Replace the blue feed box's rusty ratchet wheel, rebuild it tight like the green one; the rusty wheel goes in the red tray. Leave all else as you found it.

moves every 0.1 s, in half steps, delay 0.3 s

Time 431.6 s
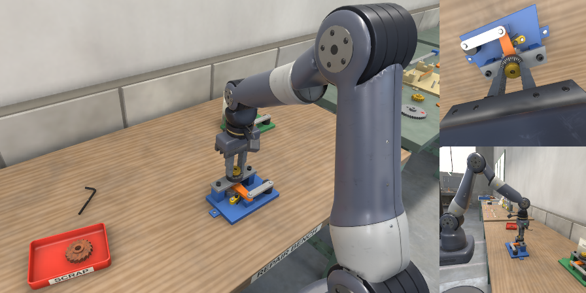C536 R515638412500600500415500448029e547528351

R498498500500600500500
R498498500500600498500
R498500500500594500500
R498500500502562500500
hold
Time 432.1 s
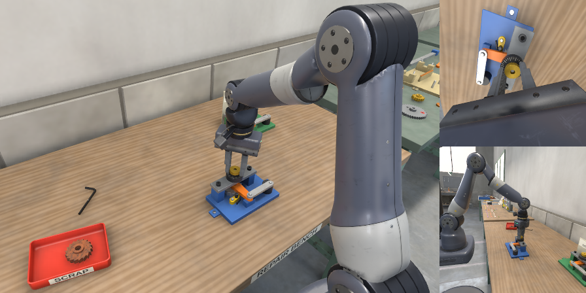C536 R515638412500600500407500537029e547528351

hold
hold
R498500500500530502500
R498500500500554502500
R498500500500542500500
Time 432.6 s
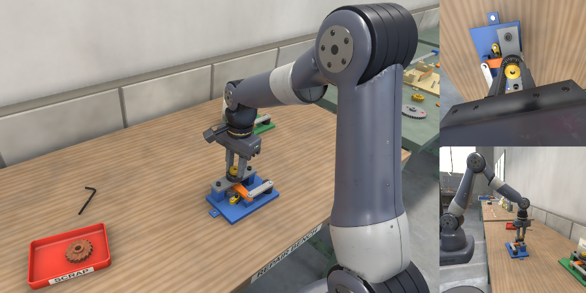C536 R515638412501600500426500567028e547528351

hold
hold
hold
R500500502500500500500
R500500502500498500522
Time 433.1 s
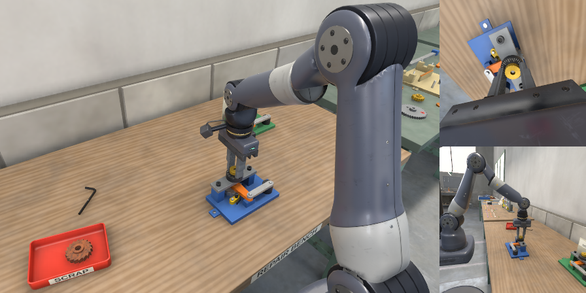C536 R515638412501600500445501583029e547528351

hold
hold
hold
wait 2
R500492498500500502530
R500462498
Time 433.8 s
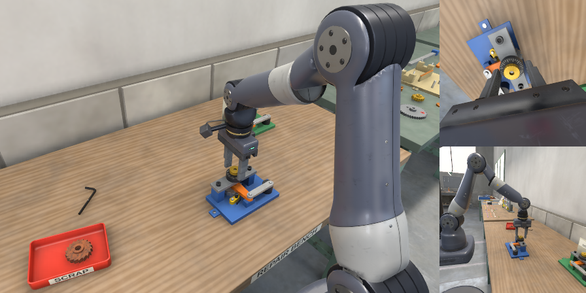C536 R515638412501600500444501583051e546528351

R502432498
R502416498
R502416498
R500416500
R500422500
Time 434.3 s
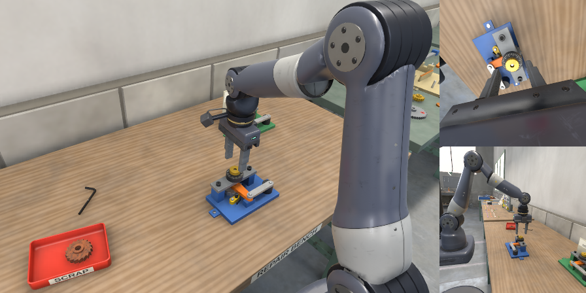C536 R515628412500600500444500583051e548526348

R502452498
R502484500
hold
R500500500
hold
